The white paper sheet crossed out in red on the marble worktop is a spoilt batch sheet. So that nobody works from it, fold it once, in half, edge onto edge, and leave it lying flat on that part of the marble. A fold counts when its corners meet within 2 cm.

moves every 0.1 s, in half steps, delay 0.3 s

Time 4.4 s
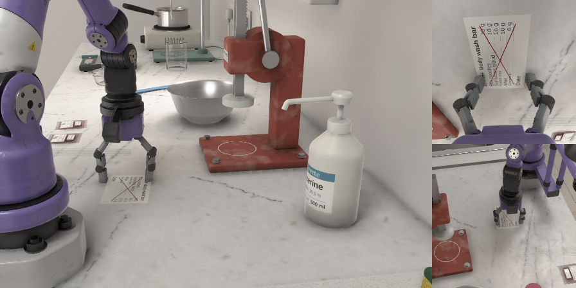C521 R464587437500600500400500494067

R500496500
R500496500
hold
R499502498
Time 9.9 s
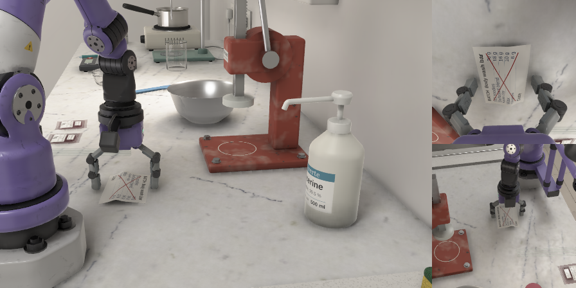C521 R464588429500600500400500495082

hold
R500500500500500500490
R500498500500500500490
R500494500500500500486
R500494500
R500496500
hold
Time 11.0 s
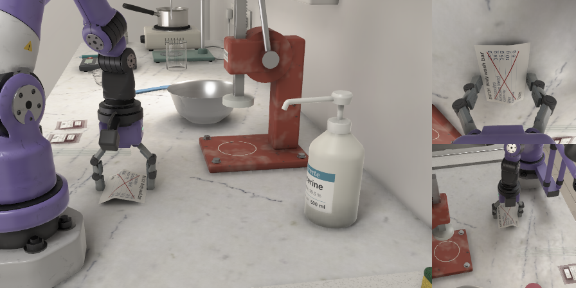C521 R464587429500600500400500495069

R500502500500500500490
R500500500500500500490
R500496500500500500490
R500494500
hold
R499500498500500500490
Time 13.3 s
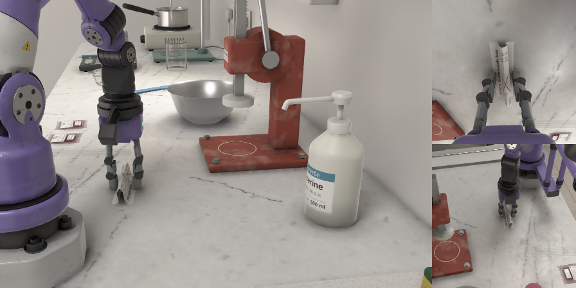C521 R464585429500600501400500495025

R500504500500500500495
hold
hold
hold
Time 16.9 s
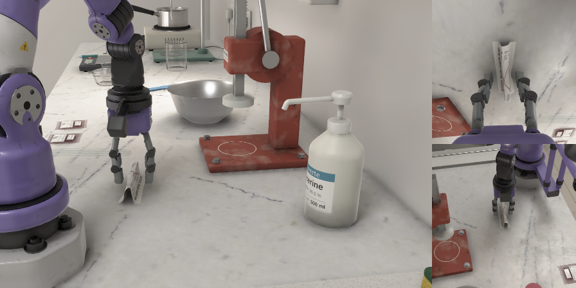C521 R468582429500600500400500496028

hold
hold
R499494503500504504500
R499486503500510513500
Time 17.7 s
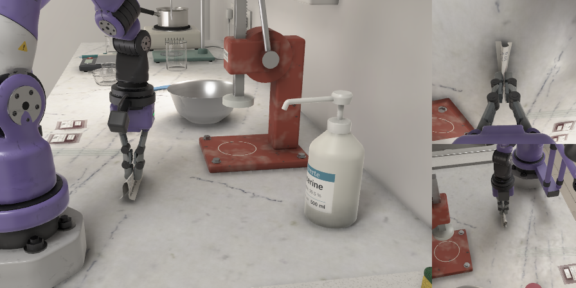C521 R468580429493600500400493502002

R496504502515538553500
R496506502518538551500
R496508502521536548500
R494508501520532541500
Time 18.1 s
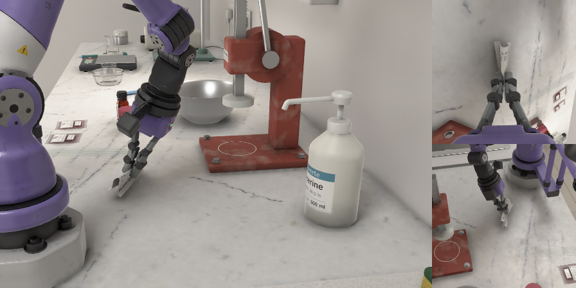C521 R467580430458590513414456526002

R494508501518526531500
R496508500515520522500
R498504501508510512500
hold
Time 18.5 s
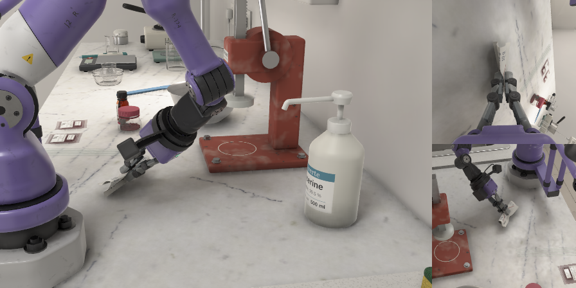C521 R466581431437568539443426536002

R500500500500500500500
hold
R500502500500500500516
hold
R500500500
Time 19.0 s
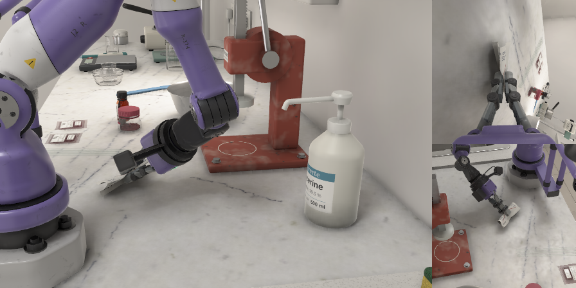C521 R466582431435560547451420535002

hold
hold
hold
R502500499
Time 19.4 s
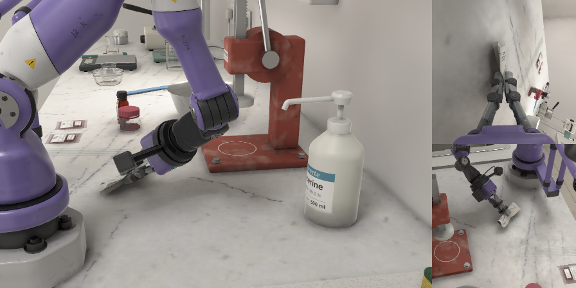C521 R466582431435560547451420535002

R508498494498500496500
R516496488493500490500
R523496482483500479500
R524494481477502471500
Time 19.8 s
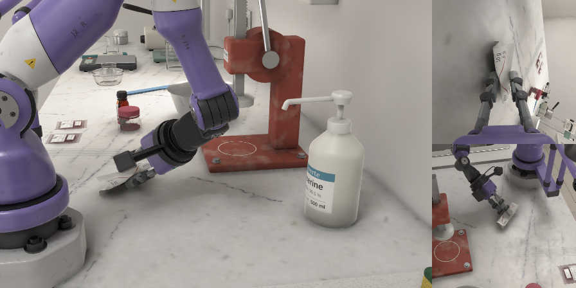C521 R466582431435560547451420535018

R516492488473520477500
R506490495472540489500
R501488497469556495500
R499486498466568494500
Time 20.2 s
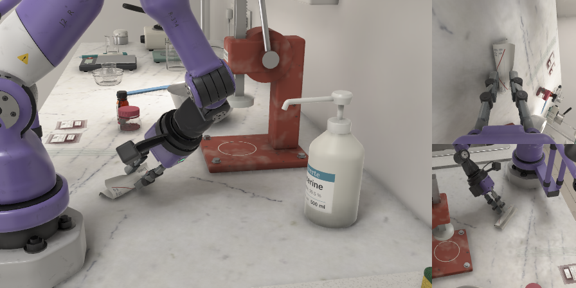C521 R471581427446574540441433544018

R499486498463572493500
R498486501464574495500
R497486504464574495500
R495486504462574496500
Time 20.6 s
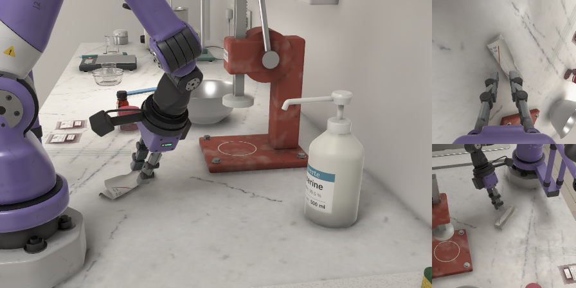C521 R471578426467587538462451579018

R492490506462574496500
R489494510464572495500
R489498510469562495500
R491500509476548496500
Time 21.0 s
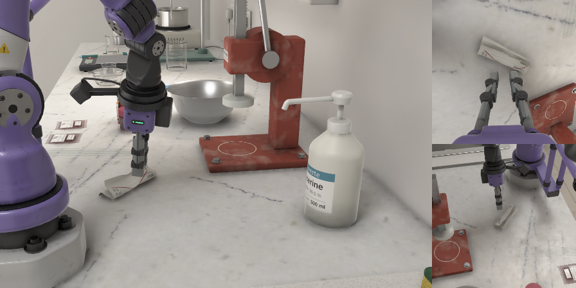C521 R471576426487596526505474597018

R495500504488528497500
hold
hold
R500500500500500500540
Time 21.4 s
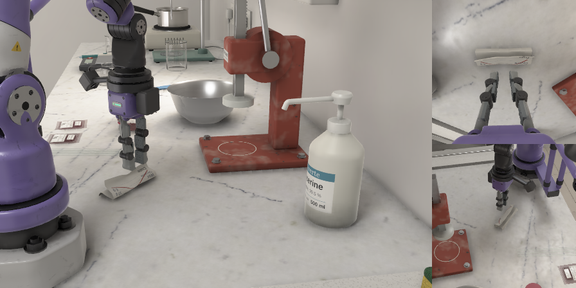C521 R469574429500600502555499583018

R500500500500500500540
R500500500500500500540
R500500500500500500540
R500500500500500500540
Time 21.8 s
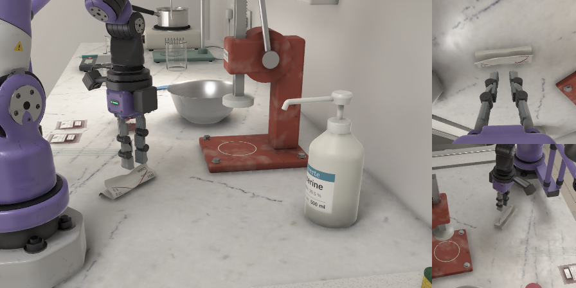C521 R469574429501600500559500581018

R500500500500500500538
hold
hold
hold
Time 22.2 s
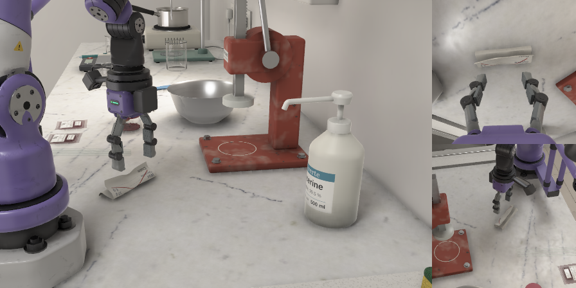C521 R469574429501600500559500581058

hold
R500502500
R500514500500496500500
R500528500500494500500
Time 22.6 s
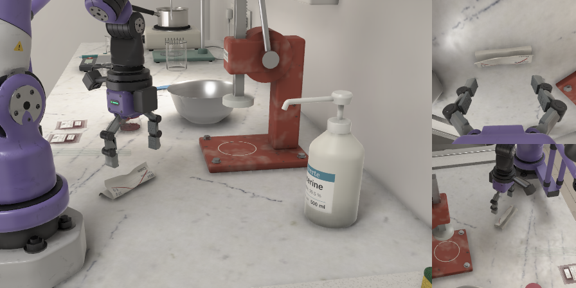C521 R469574429501600500559500581082

R500536500500496500500
R500536500
R500530500
R500524500
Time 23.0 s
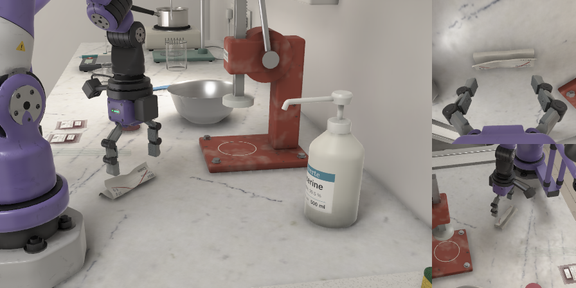C521 R469579429500600500556500583082

R498516501
R495510503
R495506504
R495506504
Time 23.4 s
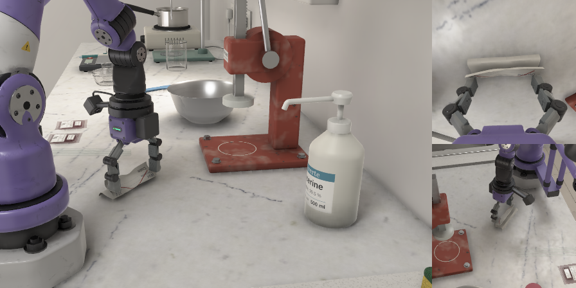C521 R469585429500600500556500583082

R494506505
R495508503
R496508502
R496508502
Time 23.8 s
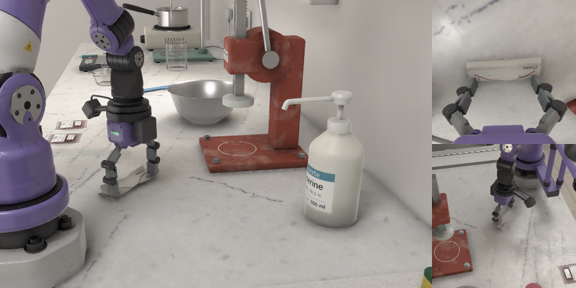C521 R467587430501600500556500583082

R498508501
R500506500
hold
hold
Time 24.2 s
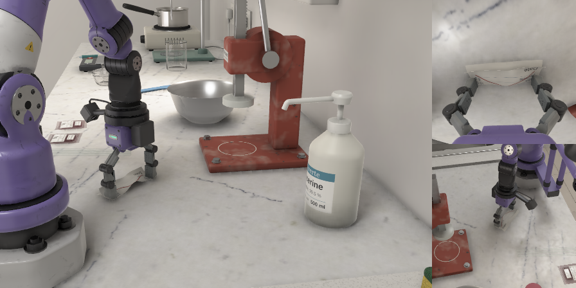C521 R467589430501600500556500583082

R500498500
R500488500
R502476499
R504468498
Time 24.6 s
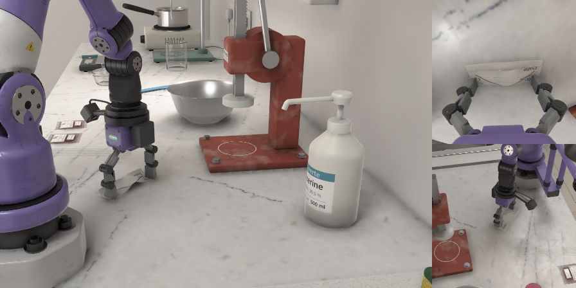C521 R467589430500600500556500583082

R502470499
R498474501
R496486502
R498496501
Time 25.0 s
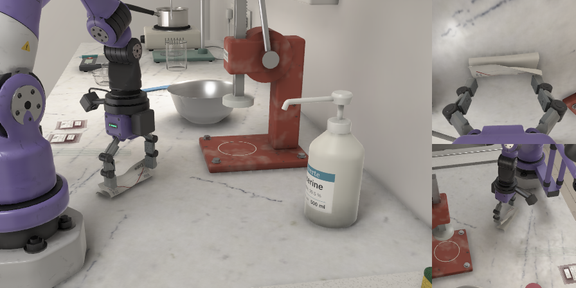C521 R467584430500600500556500583082

hold
hold
R494494505501494502500
R489492510501490502500
R493502508
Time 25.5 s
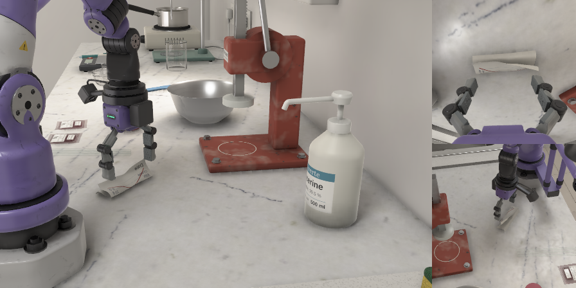C521 R466580430501600500556500583082

R495512504
R493512504
R489508505
R490508507
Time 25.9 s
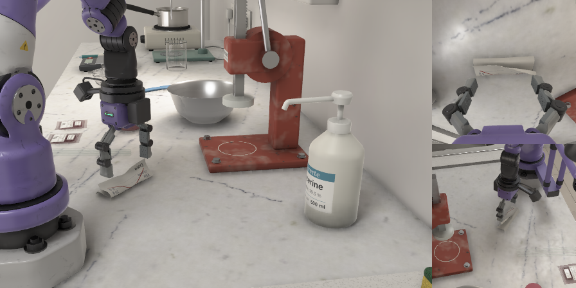C521 R465580432500600500553500585082

R492510506
R493512504
R493514504
R495518503
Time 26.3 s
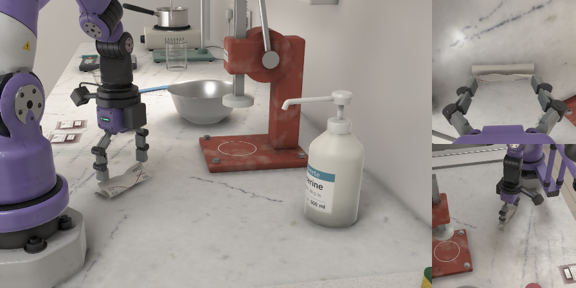C521 R463582433500600500553500585082

R495518503
R496520502
R498520501
R500512500
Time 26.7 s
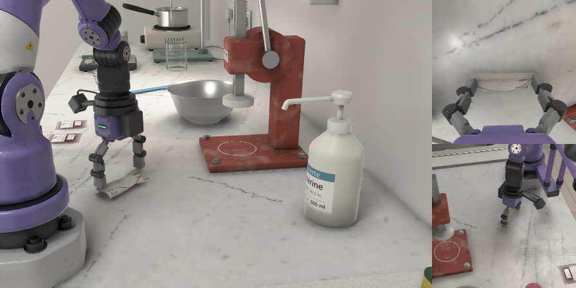C521 R462585433500600500553500585082

hold
hold
hold
R500506500500502500500
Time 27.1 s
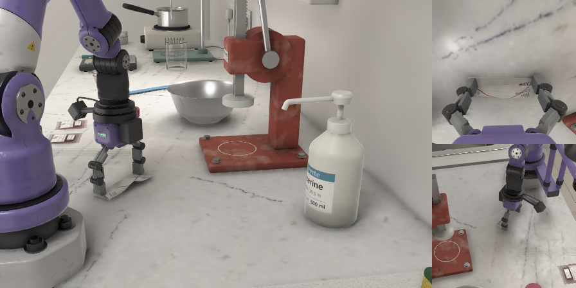C521 R461589434500600500553500585082

R502506499500506500500
R504506498500508500500
R503506496500508500500
hold
R502506499
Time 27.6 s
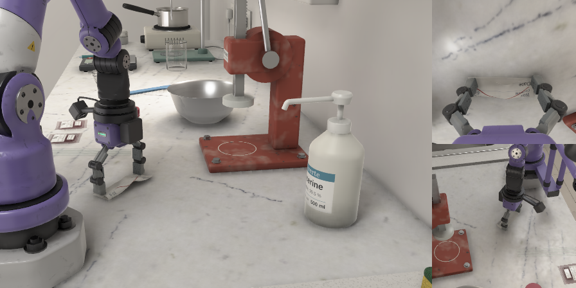C521 R461589434500600500554500584082

hold
hold
R501496497
R501484497
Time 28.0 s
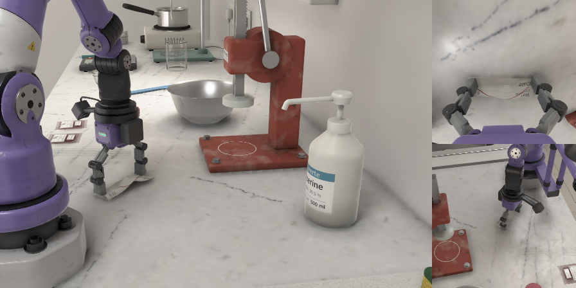C521 R462589433500600500557500582082

R504474498
R509466496
R517462489
R520464486
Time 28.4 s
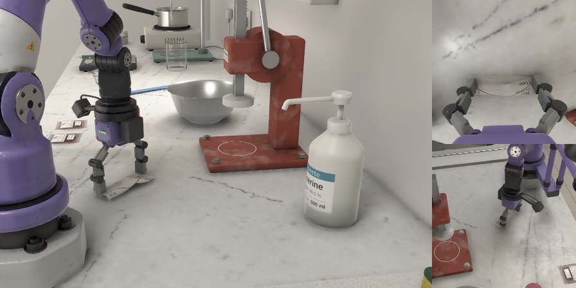C521 R462588433500600500557500582082

R514478491
hold
hold
hold
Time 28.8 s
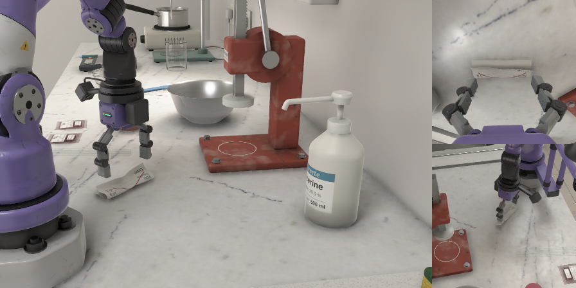C521 R465579431500600500557500582082

R501494506499470498460
R502488513499436498460
R504490518497414499460
R505494520497400499500
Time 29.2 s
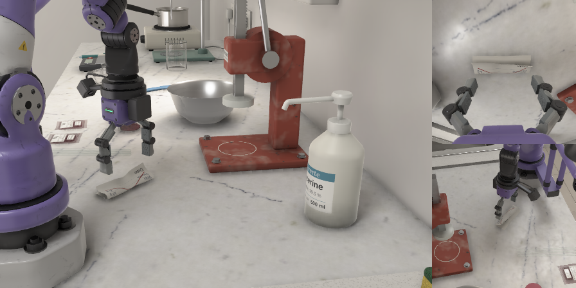C521 R466578431500600500554500584082

R503498521498394501500
R503500521498394501460
R504502518497404499460
R503504516497420499469
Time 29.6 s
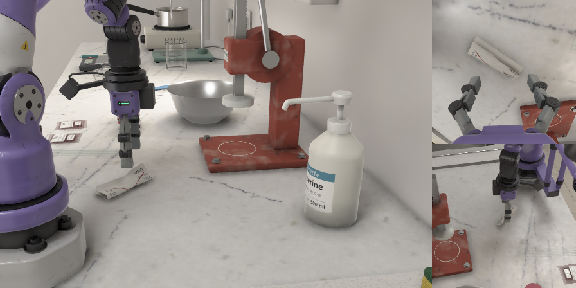C521 R466576435501600499488502599066

R502502513500442500500
R501502506500464500500
R501502502500484500500
hold
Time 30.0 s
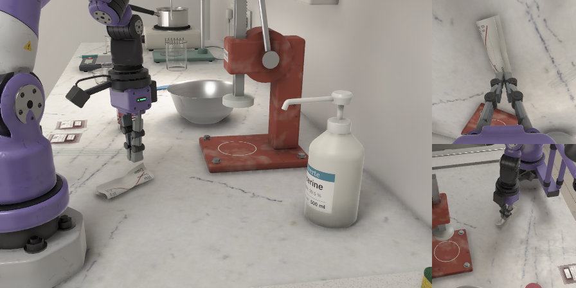C521 R467577439502600498429503570005

R500500500
hold
hold
R500510500
R502518499
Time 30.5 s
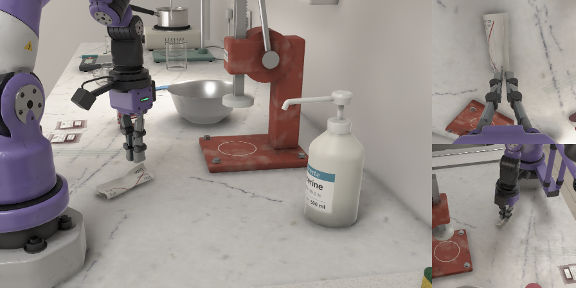C521 R467577439502600498421503561005

R502520499
R500520500
R498518501
R496514502
R496512502
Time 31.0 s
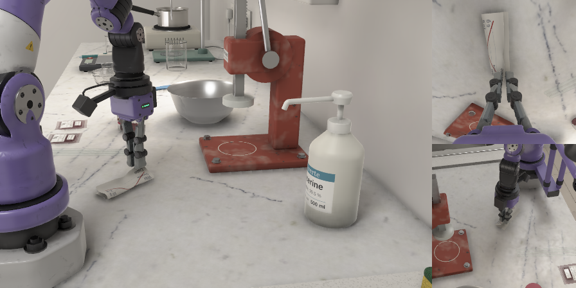C521 R467580439502600498421503561005

R496510502
R498510501
R500510500
R500506500
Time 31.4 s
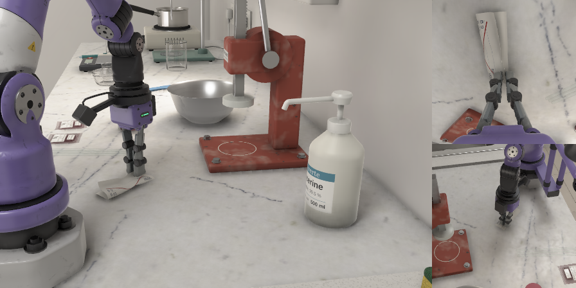C521 R467584440502600498421503562005

hold
hold
R500504500500500500508
hold
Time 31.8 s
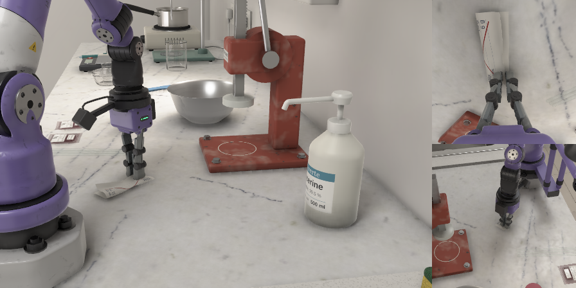C521 R467585440502600498421503561005

hold
hold
hold
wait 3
R500502500
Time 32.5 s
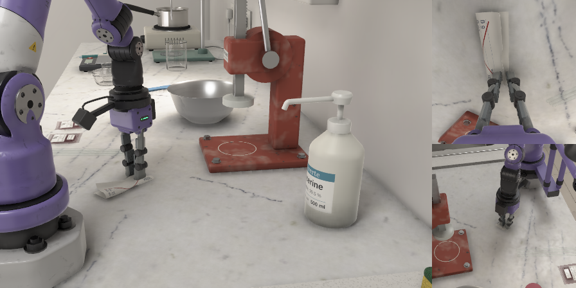C521 R467585440502600498421503562012

hold
hold
hold
hold
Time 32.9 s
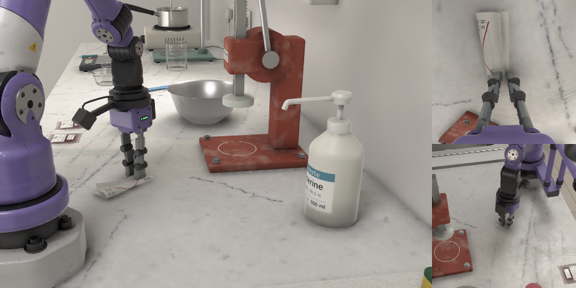C521 R467585440502600498421503562012

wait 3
R500502500500498500503
hold
hold
R500500500
hold
hold
